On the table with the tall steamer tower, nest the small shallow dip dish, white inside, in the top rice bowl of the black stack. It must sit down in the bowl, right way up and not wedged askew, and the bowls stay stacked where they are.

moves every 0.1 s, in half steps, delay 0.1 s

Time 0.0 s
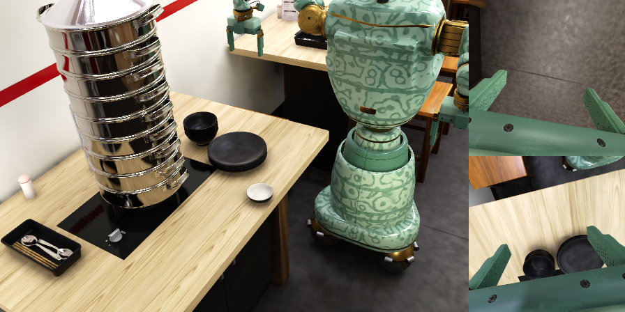C535 R496670653499600500584501446110e530593714 L626676495500600499584500446110e687636532

hold
R502500501e485520514
Re464550533
Re448574541 L499498502
Re444582536
Re446584527
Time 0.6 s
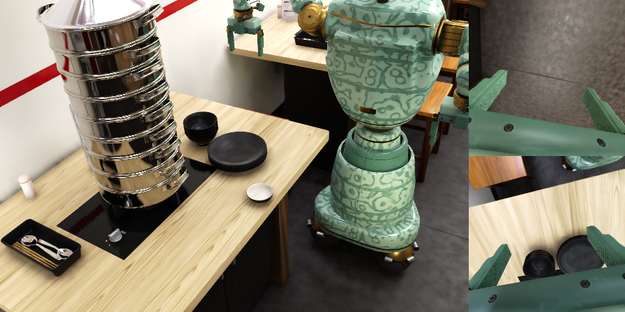C535 R496670654499600500584500446110e521607721 L626676495500600499584500446110e687636531

Re448582517
Re450580508
Re453578503
R501502496500498500460e454572492
R505510469502486501460e444560472 L502500501
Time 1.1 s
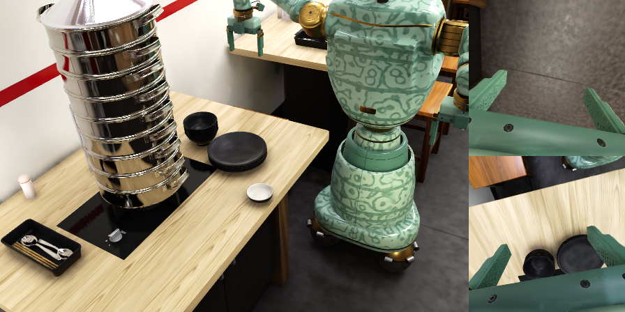C535 R496670652499600499585501447086e508628723 L626675495500600499584500446110e687636532

R507520446500474503460e434552447
R507522446499476504460
R505514462499482504468
R504510474499486502500e467544461
R503510475500488500500e464572454
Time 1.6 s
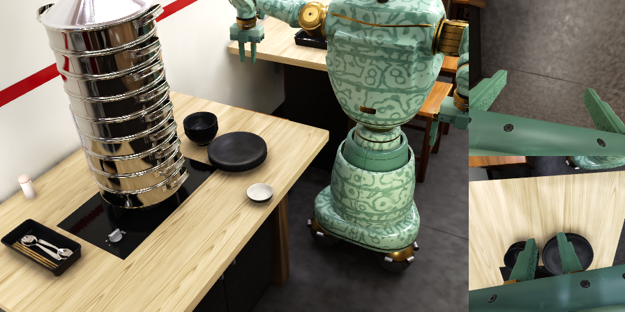C535 R498674642496600499593503463030e495640711 L626676495500600499584500446110e687636532

R503512472499488502500e465570450 Le501500498
R503512465498484503500e470548449
R507516446498474506500e469540433
R508526424498466506500
R508532414498462506500
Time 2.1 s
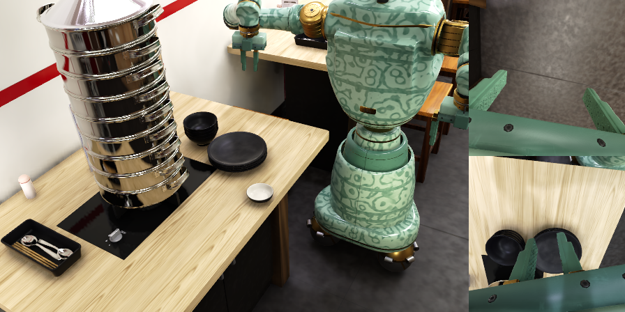C535 R499679628493600497598506482030e486655693 L626676495500600499584500446110e687637531

R509532415498462506500e482538413
R510532418497462508500e489530420
R511532417497462508500e495530422
R509532415495462506500e501536424
R508532417495462506500e508546424
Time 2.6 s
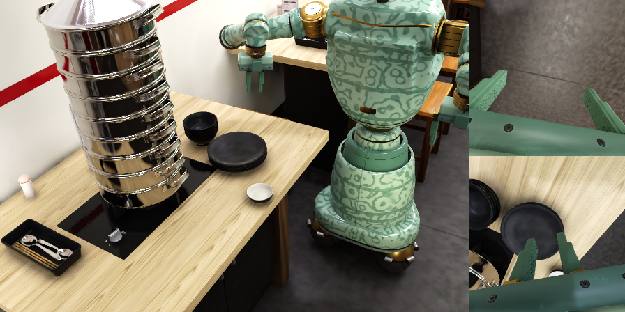C535 R501687606489599493598512517030e484664671 L626676495500600499584500446110e687636531

R508534417495460506500e516556423
R508536417495460506500e524560423
R508536417496462505500e532564425
R507538419496462505500e541568426
R507538419495462506500
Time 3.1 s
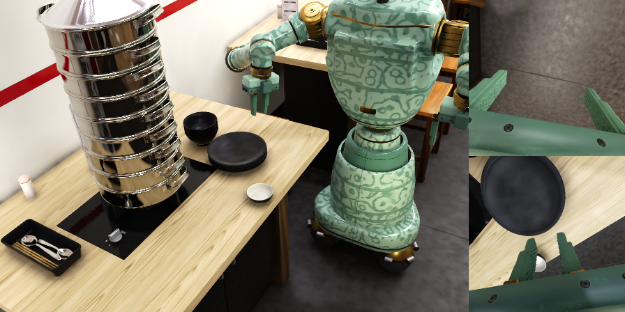C535 R503697583488598486585517551030e491679650 L626676495500600499584500446110e687637531

R509542420497462508500
R508542421497462508500
R506544420495462506500
R505546422494462508500
R504550424494462508500e627572427
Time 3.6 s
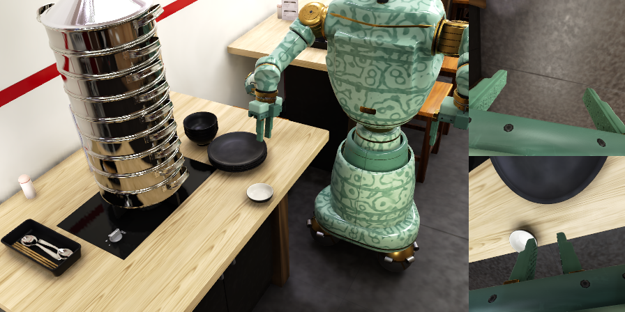C535 R506709559488597479557524578030e510696631 L626676495500600499584500446110e687637531

R504556434497464508500e613550443
R502562442498466506500e559522473
R496560455498478506500
R491556469496490505500
R493534485
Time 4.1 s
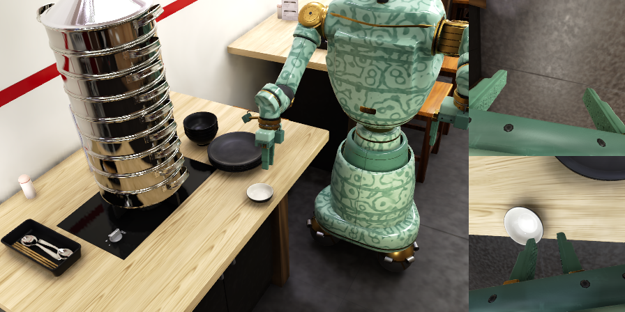C535 R506723545489597476538526589030e524701623 L626676495500600499584500446110e687637531

R497514498
hold
hold
hold
hold
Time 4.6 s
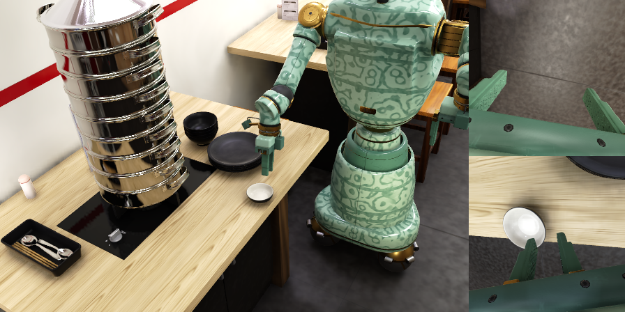C535 R506724545489596475539527588030e524702624 L626676495500600499584500446110e687637531

hold
R499500504
hold
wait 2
R491518491
R485536484
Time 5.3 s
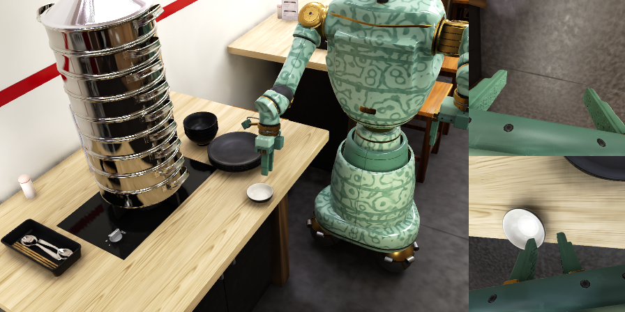C535 R505726545489596475539527588030e524702624 L626676495500600499584500446110e687637531

R486544485
R493540490
R496532492
R497522493
R500512497
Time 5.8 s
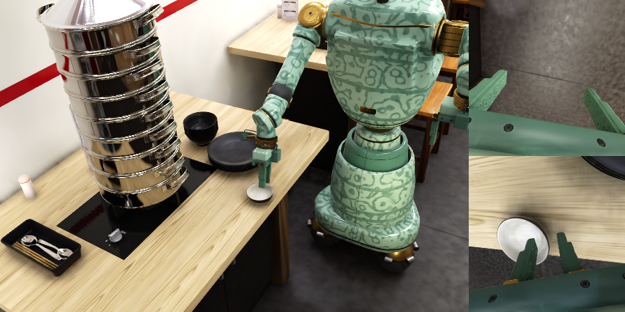C535 R503735542489596476539527588030e523702624 L626676495500600499584500446110e687637531

R500504500
hold
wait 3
R503496500
hold
hold
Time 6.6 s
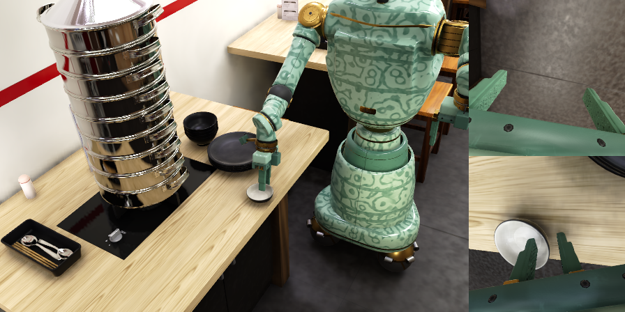C535 R503736542489596475539527588030e523702624 L626676495500600499584500446110e687637531

hold
R500500500500500500470
hold
hold
hold
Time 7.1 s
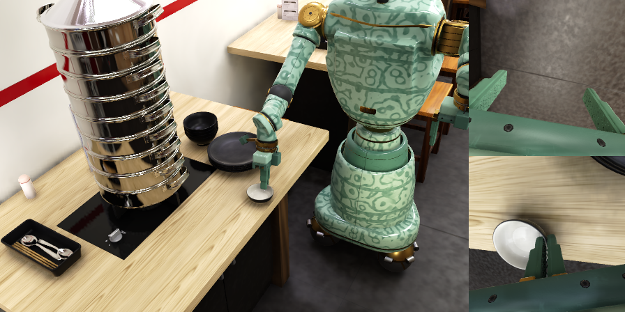C535 R503736541489596475539527588004e523702624 L626676495500600499584500446110e687637531

R500486503
R498464506
R491438516500504500500
R482420531500510500500
R471418550500518500500
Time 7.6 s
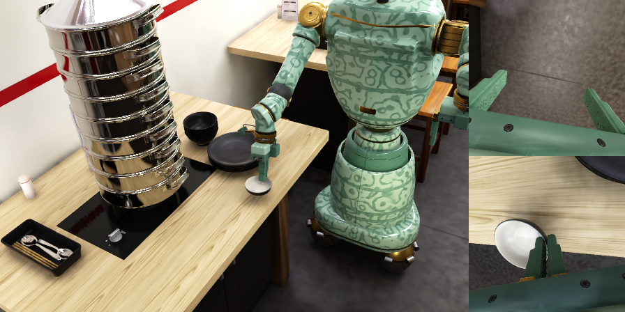C535 R500722546488596475543527586004e522701624 L626676495500600499584500446110e687637531

R461424568501526498500
R455436579503530500500e467498528
R449446587502530501500e424480561
R447458590502528501500e393458590
R446466594501530498500e388442607
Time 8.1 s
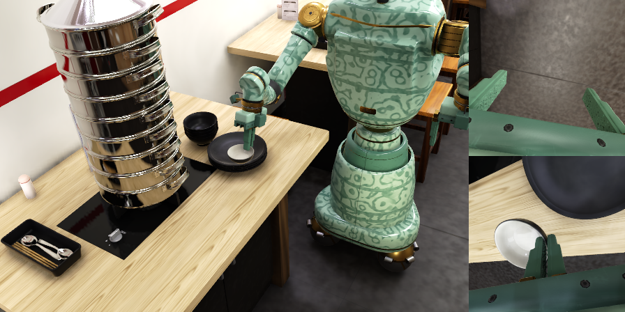C535 R488707568481596479563528572004e508697636 L626676495500600499584500446110e687637531

R446474599502530497500e402434612
R444478600502530497500e419430614
R447484600501530498500e441434613
R446488602501530498500
R443494602501530498500
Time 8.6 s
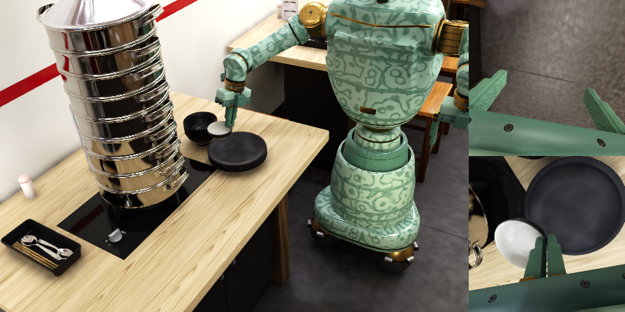C535 R475703591477596485579527554004e489681665 L626676495500600499584500446110e687637531

R443498602501530498500
R446500599500528500500
R447504597500522500500e505476588
R452506586500516500500
R463508567
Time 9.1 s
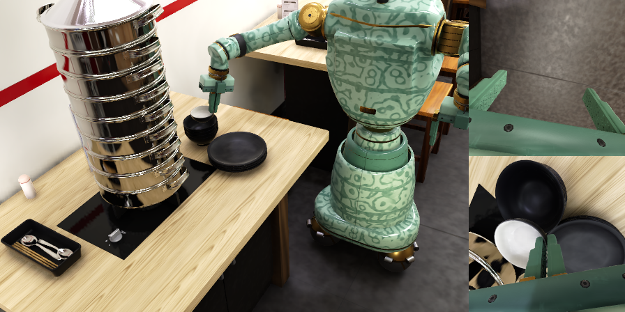C535 R459704618475596490590527535004e489674689 L626676495500600499584500446110e687637531

R477504542502502501500
R490500520
hold
hold
R500522503499500502500
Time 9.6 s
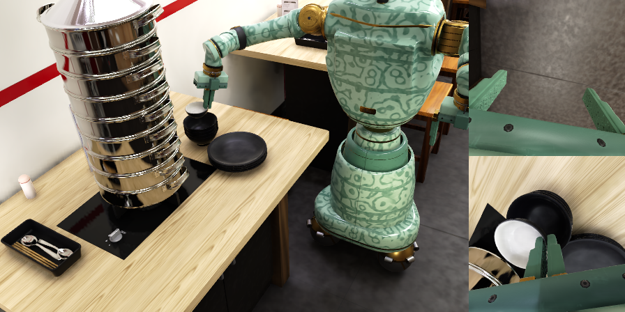C535 R457705622475596490590527535004e489672694 L626676495500600499584500446110e687637531

R500544503496500502500
R500550503e515530511
R502546501
R502540501499500502500
R502532501
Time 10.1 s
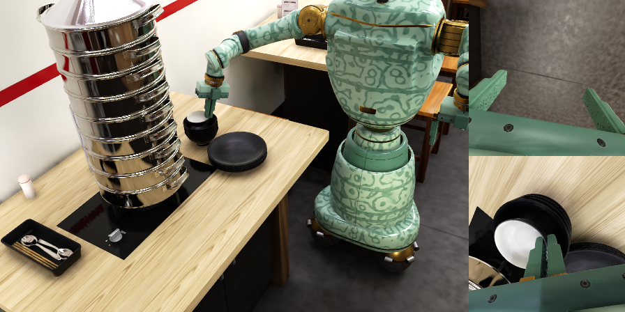C535 R457717622474596489590528535004e492678696 L626676495500600499584500446110e687637531

R502524501
R502518501
R502510501
hold
hold
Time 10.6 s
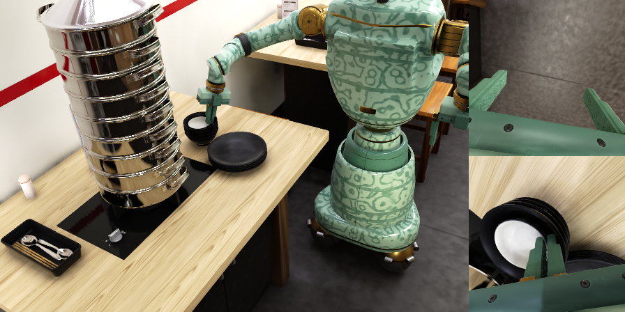C535 R457721622474596488589529535004e493680697 L626676495500600499584500446110e687637531

hold
R500498500500500500510
R500498500500500500505
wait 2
R502496501
R503488502
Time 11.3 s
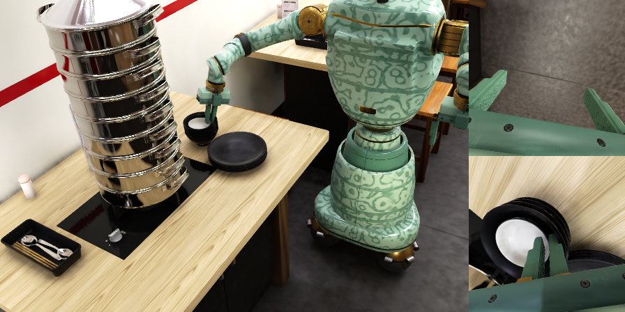C535 R457721622474596488589528534008e493680697 L626676495500600499584500446110e687637531

R505478504
R505470504
R508462503
R512456504
R511464505
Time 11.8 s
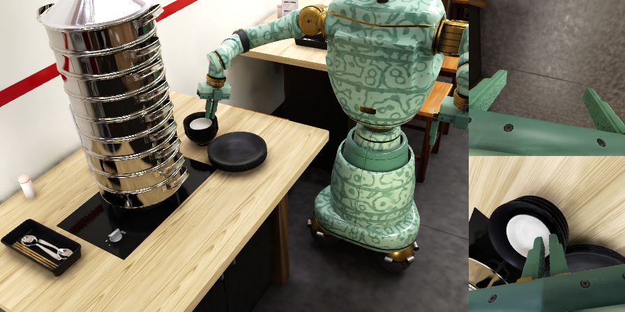C535 R459713623474596488589529534008e492674698 L626676495500600499584500446110e687637531

R505482504
hold
hold
R502498501
R511484505500500500540e499492504
